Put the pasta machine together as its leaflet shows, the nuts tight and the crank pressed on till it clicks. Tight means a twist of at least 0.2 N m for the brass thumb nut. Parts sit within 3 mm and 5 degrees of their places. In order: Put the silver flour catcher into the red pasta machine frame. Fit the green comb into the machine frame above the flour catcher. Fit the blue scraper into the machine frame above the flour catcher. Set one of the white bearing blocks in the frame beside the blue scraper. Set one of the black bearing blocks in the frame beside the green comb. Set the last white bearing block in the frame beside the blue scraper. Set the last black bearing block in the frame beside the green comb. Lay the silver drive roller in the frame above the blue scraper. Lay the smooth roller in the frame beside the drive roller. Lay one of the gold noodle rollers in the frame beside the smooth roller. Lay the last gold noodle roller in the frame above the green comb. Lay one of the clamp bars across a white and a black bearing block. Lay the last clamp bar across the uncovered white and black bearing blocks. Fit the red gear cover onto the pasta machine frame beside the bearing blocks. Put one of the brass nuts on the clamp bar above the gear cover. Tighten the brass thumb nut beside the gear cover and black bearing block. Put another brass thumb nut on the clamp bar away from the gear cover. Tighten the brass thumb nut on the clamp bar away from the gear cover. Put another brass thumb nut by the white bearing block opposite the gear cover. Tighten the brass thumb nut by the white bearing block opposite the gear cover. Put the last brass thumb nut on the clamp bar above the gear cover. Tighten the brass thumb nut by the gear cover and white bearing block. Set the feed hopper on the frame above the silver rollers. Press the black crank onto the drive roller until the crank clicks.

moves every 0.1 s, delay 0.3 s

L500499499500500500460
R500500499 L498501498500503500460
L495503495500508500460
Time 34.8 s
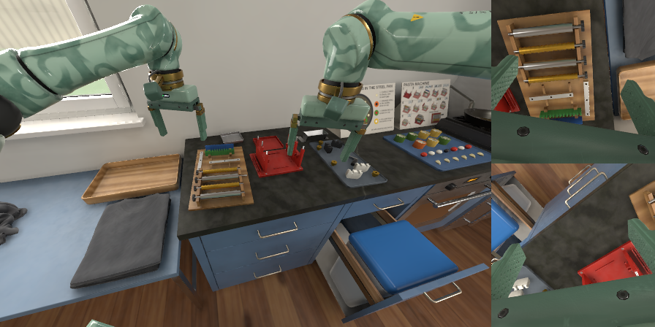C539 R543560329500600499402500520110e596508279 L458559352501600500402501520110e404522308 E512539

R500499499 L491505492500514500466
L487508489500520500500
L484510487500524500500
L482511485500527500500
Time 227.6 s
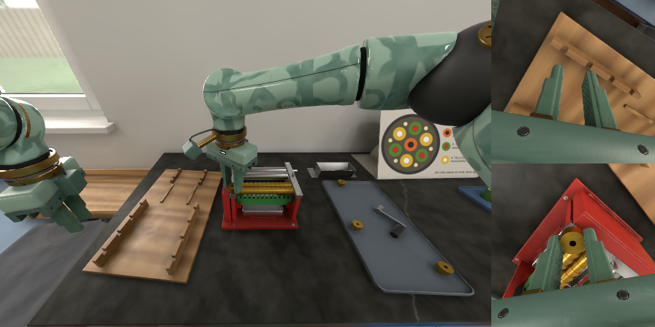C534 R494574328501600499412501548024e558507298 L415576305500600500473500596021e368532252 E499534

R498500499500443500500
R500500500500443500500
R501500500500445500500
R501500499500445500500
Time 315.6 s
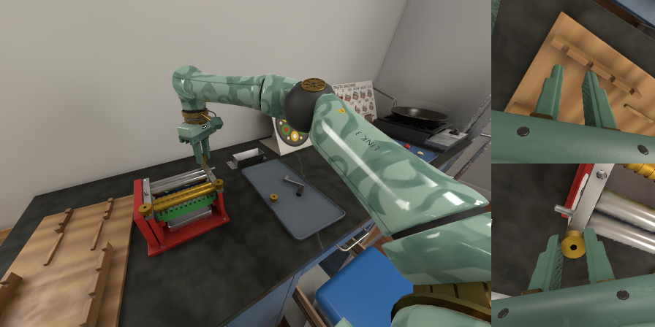C534 R468575362502600497450499414024e531522329 L389576254500600500430500571021e374532185 E471534

R498499502501555500500
R498499503501557500500e499499500
R498499503501556499500e499501500
R499499503501556499500e499502501
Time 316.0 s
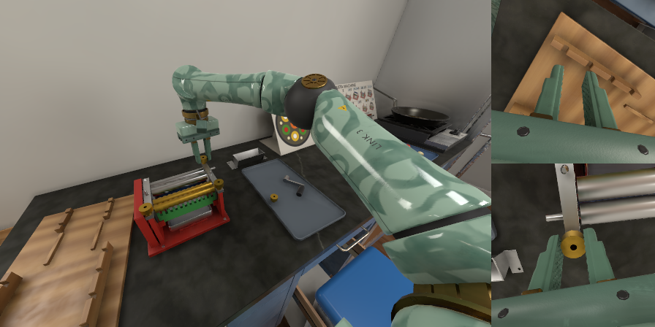C534 R468575362501600497409500459024e531520328 L389576254500600500430500571021e374532185 E471534

R499499503501556499500
R499499503501556499500
R499499503501550499500
R500499503501541499500
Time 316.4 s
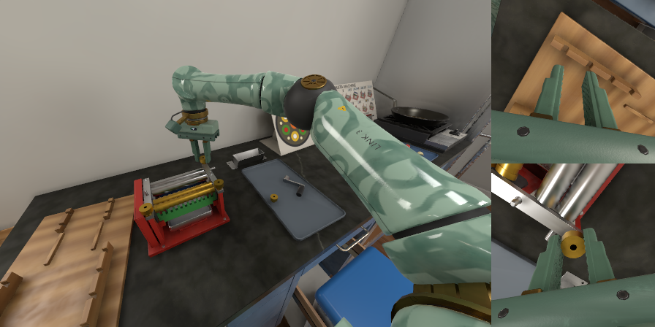C534 R468575362501600497408502539024e531520328 L389576254500600500430500571021e374532185 E471534

R500499502501525499500
hold
hold
hold
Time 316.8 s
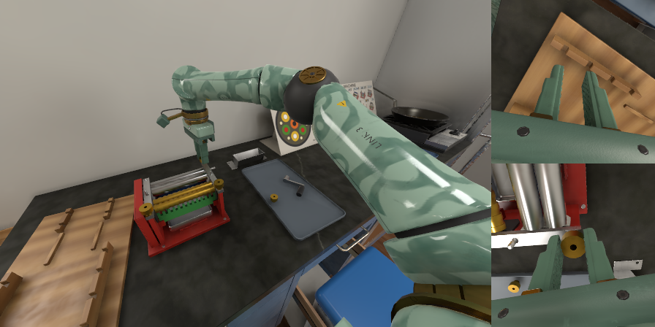C534 R468575362500600498445502583024e530517327 L389576254500600500430500571021e374532185 E471534

R500500500500500500500
hold
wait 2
R500500500500500500500
hold
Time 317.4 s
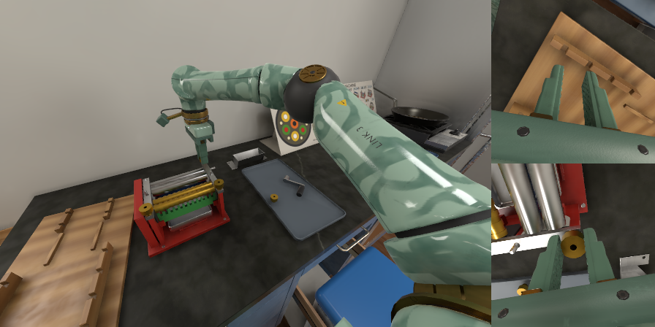C534 R468575362501600498447502585024e530517327 L389576254500600500430500571021e374532185 E471534

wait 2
R500499501500482500514
R500499502500465500511
R501500501500453501500e503516507 Le500500501
R501500500500447501500
R501500500501445501500
R500499500501444501500
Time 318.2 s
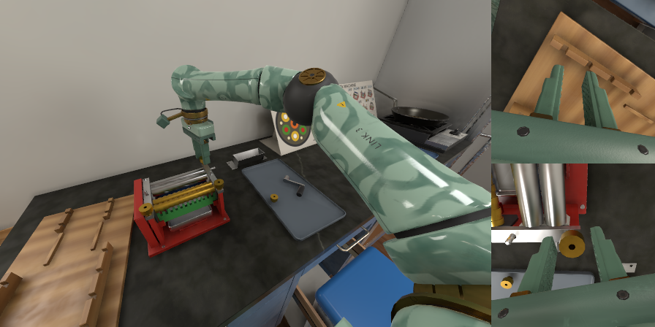C534 R468575362501600498422502563035e531520328 L389576254500600500430500571021e374532185 E471534

R500499499500443500500
R500500499500443500500
R500500499500443500500
R501500500500443501500
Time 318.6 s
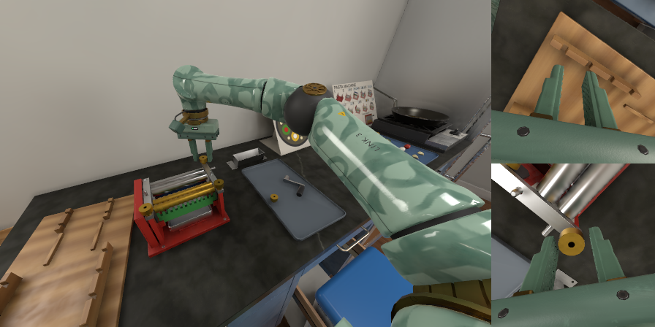C534 R468575362500600498403500477035e532526330 L389576254500600500430500571021e374532185 E471534

R501500500500443501500
R501500499500443500500
R500500499500444500500
R500500499500444501500
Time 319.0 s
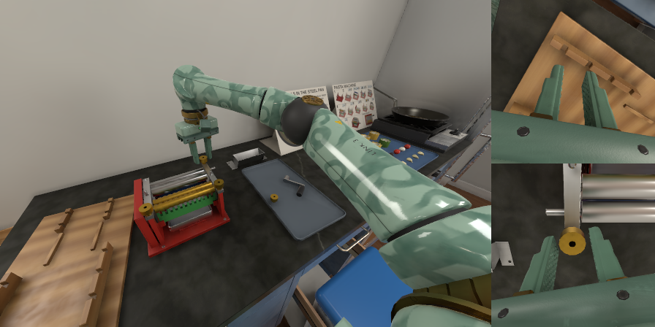C534 R468575362500600498443498418035e532532331 L389576254500600500430500571021e374532185 E471534

R500500499500443501500
R501500500500443501500e498508500
R500500500500443501500
R500500500501443501500
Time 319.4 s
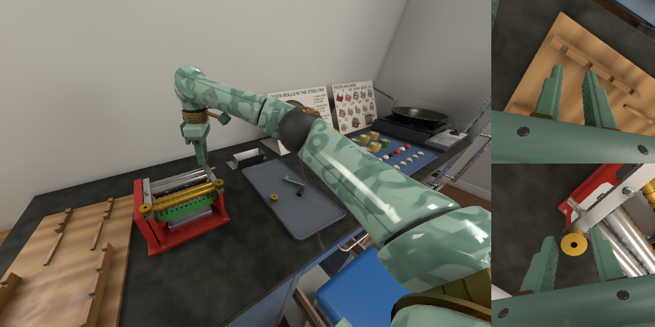C534 R468575362500600498531498405035e530537332 L389576254500600500430500571021e374532185 E471534

R500500499501443501500
R501499499500444500500
R501499499500444500500e496506499
R500500499500444501500e500501500
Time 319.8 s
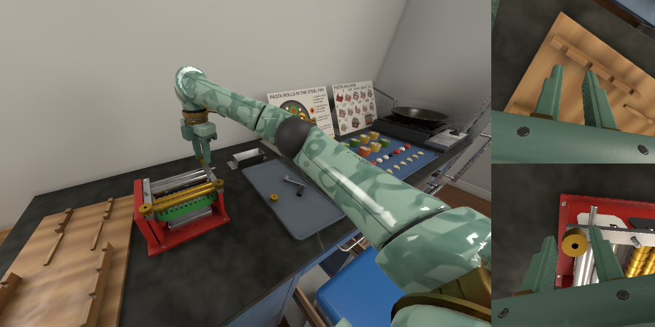C534 R468575362500600498587499450035e529541332 L389576254500600500430500571021e374532185 E471534

R500500500500443501500e501500500
R501499500500443501500e500500500
R500499500500443501500e500502499
R500499500500444501500e500499500
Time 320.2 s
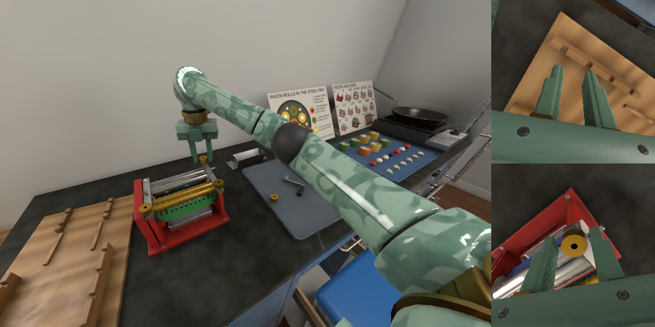C534 R468575362501600498596500530035e528542331 L389576254500600500430500571021e374532185 E471534

R500500499500450501500
R501499500500462501479e502498501
R501499500500492500500
R501499500500523500500
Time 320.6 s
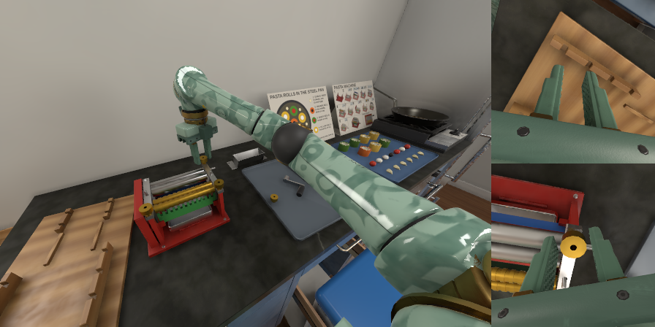C534 R468575362501600498544501590035e528543331 L389576254500600500430500571021e374532185 E471534

R501499500500544500500
R501499500500554499500
R501499500500558499500
R501499499500557499500
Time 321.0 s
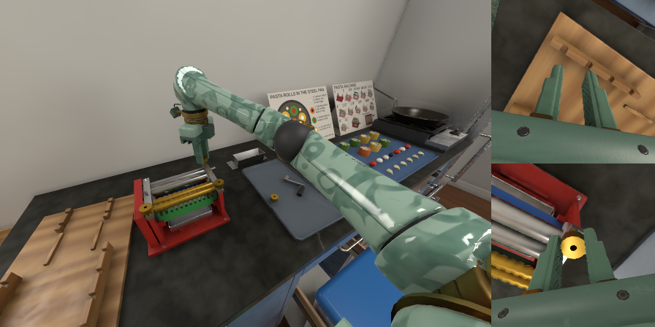C534 R468575362500600498544502590024e529540332 L389576254500600500430500571021e374532185 E471534

R500499499500556499500
R500499499500557498500
R500499499500556498500
R499499499500556499500
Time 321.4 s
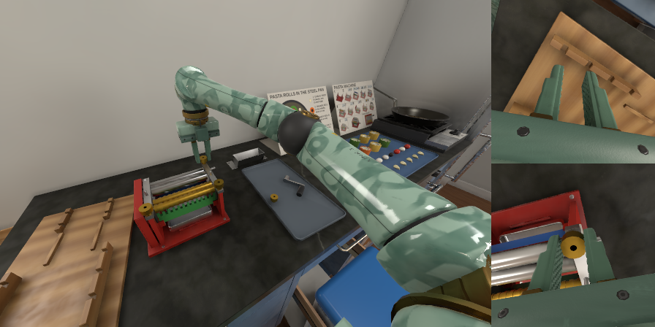C534 R468575362500600498596501528024e531535332 L389576254500600500430500571021e374532185 E471534

R499499499500557499500e499484497
R499499499500557499500
R498499500500557499500
R498499500499557499500
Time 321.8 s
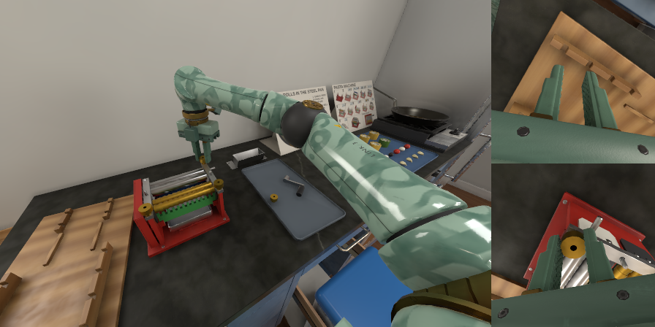C534 R468575362500600498586499448024e532529331 L389576254500600500430500571021e374532185 E471534

R498499500500557500500
R498498500500556500500
R497498501500556500500e497486495
R497498501500557500500
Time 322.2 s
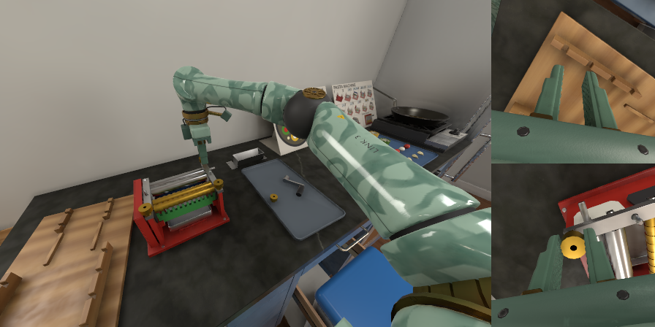C534 R468575362501600498519498402024e532524330 L389576254500600500430500571021e374532185 E471534

R497498502500558499500e497495498
R498498502500557499500
R498498502501557500500e500501500 Le500499500
R498499502501557500500e501502501
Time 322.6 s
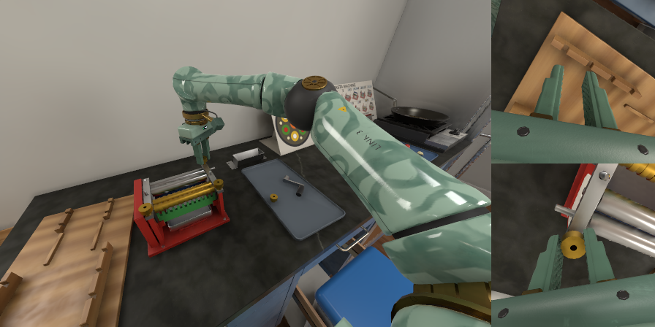C534 R468575362501600498441499419024e531520329 L389576254500600500430500571021e374532185 E471534

R498499503501557500500e500501500
R498499503501557499500e499499500
R499499503501557499500e499500500
R499499503501556499500
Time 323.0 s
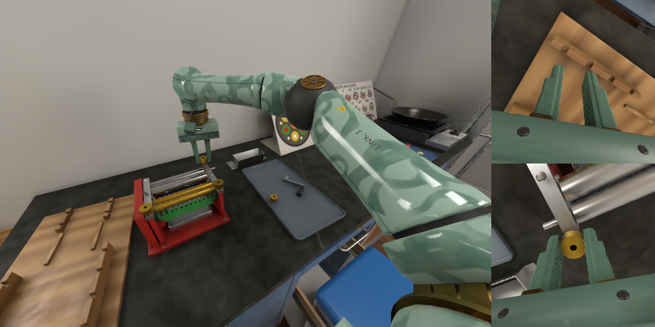C534 R468576362501600497401500489024e531521329 L389576254500600500430500571021e374532185 E471534

R499499502501550499500
R500498502501540499500
R500498502501524499500
hold
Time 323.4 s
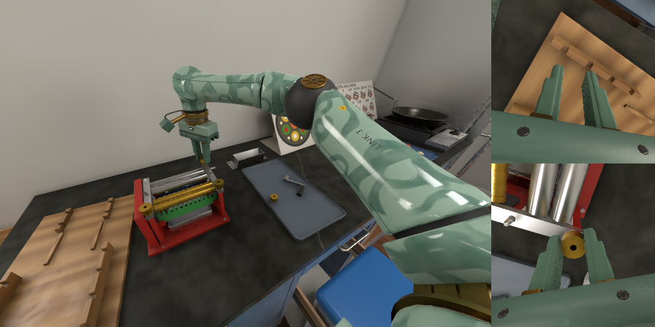C534 R468575362500600497424502564024e531519328 L389576254500600500430500571021e374532185 E471534

hold
R500498502500500500500
hold
hold
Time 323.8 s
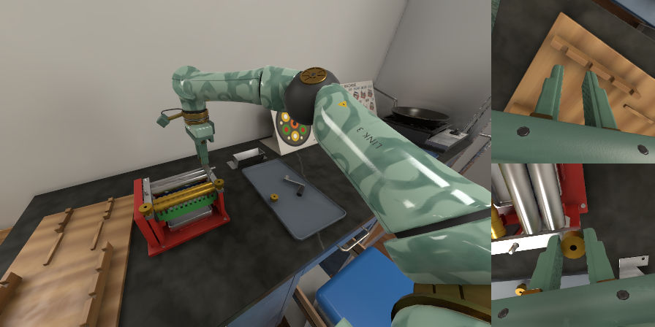C534 R468575362501600498446502584024e531518327 L389576254500600500430500571021e374532185 E471534

R500500500500500500500
hold
hold
hold
R500500500500500500500
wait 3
R500500500500497500514
R500499501500482500511
R500498502500467500500
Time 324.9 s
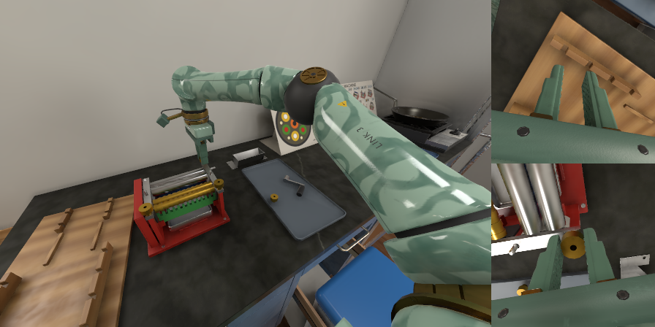C534 R468575362501600498447502585024e531518327 L389576254500600500430500571021e374532185 E471534

R501499501500454501500
R501500500500447501500
R501500499501445501500
R500499500501444501500
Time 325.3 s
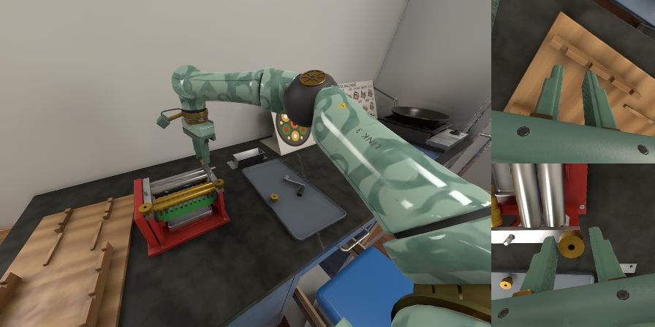C534 R468575362501600498422502563035e531520328 L389576254500600500430500571021e374532185 E471534

R500500499500443500500
R501500499500443500500
R500500499500443500500
R500500500500443501500
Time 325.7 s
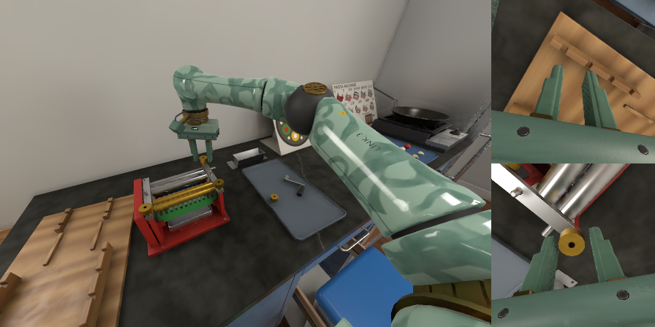C534 R468575362500600498401500487035e532526330 L389576254500600500430500571021e374532185 E471534

R500500500500443501500
R501500500500444500500
R501500499500444500500
R500500499500444501500
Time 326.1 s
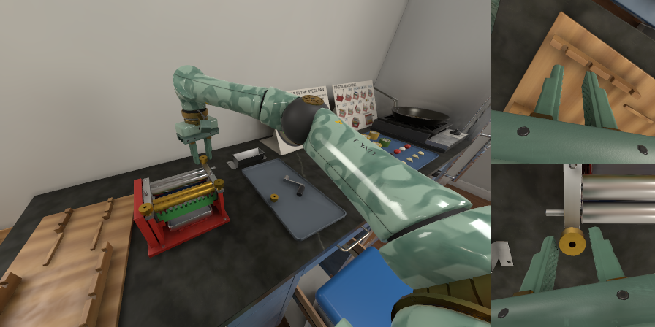C534 R468575362500600498443498418035e532531331 L389576254500600500430500571021e374532185 E471534

R500500499500443501500
R500499499501443501500
R500499499500443501500
R501500500500444500500
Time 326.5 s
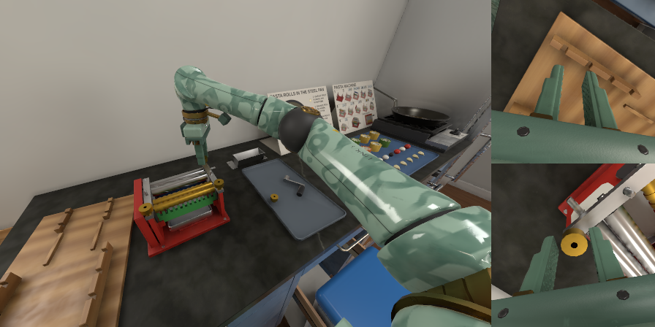C534 R468575362500600498521497402035e530536332 L389576254500600500430500571021e374532185 E471534

R501500500500444500500
R500500499500443501500
R500500499500444501500e499506499
R500500500501443501500e501500500
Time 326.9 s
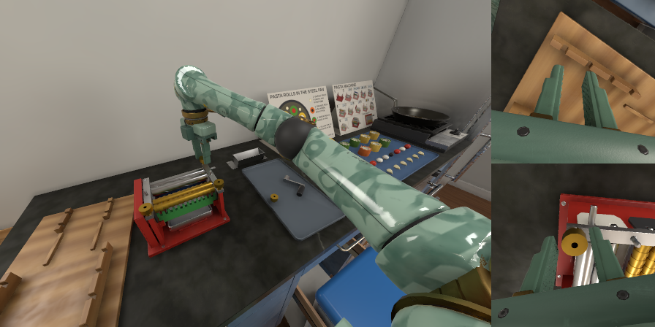C534 R468575362501600498587498450035e528541331 L389576254500600500430500571021e374532185 E471534

R501499500500443501500e502498500
R501499499500443501500e501498501
R500499500500443501500e501500500
R500499500500445501500e500501500
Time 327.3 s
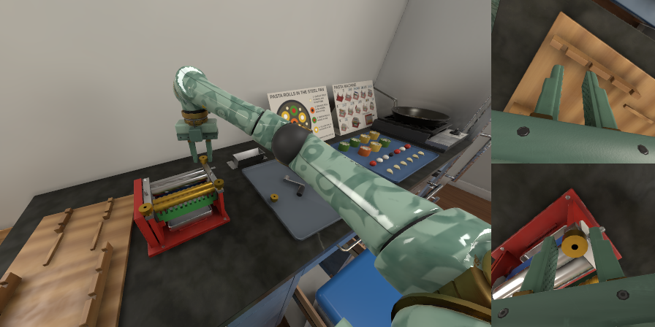C534 R468575362501600498595500530035e528542331 L389576254500600500430500571021e374532185 E471534

R500499499500451501500e500500500
R501500499500462501479
R501500500500492500500
R501500500500523500500
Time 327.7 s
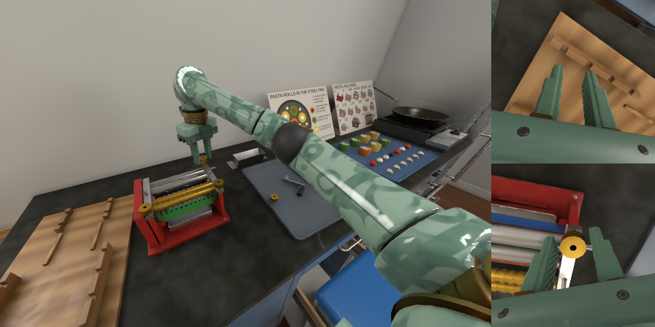C534 R468575362501600498544501590035e528542331 L389576254500600500430500571021e374532185 E471534

R500500500500544499500
R500500500500553499500
R500500500500557499500
R500500500500557499500
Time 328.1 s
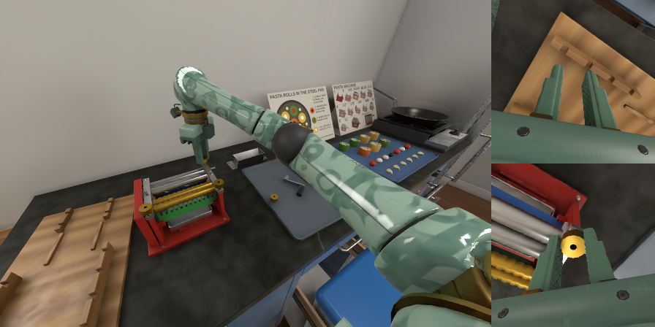C534 R468575362500600498545501589024e529541332 L389576254500600500430500571021e374532185 E471534

R500500500500556499500
R500500500500555499500
R500500500500541499500
R499500499500527499500
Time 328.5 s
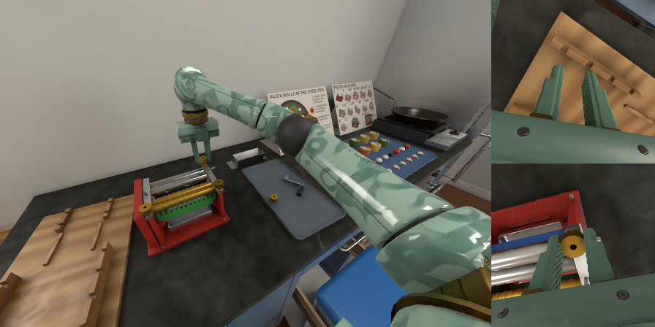C534 R468575363500600498596500528024e531536332 L389576254500600500430500571021e374532185 E471534

R499500499500520499500
R499500500500519499500
R499500500500519500500e501492499
R499500500500521500500
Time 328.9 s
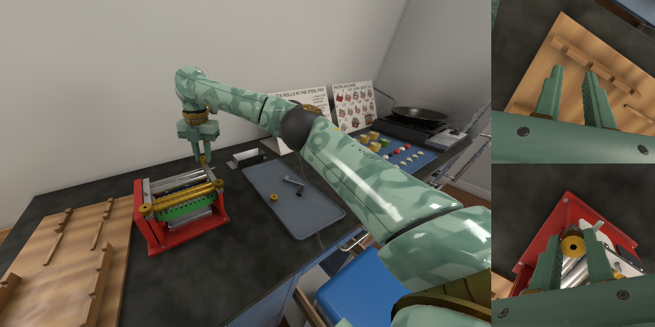C534 R468575362500600498597499474024e531533332 L389576254500600500430500571021e374532185 E471534

R499500500500533499500
R499500500500547499500
R498500500500555499500
R498500500500556499500
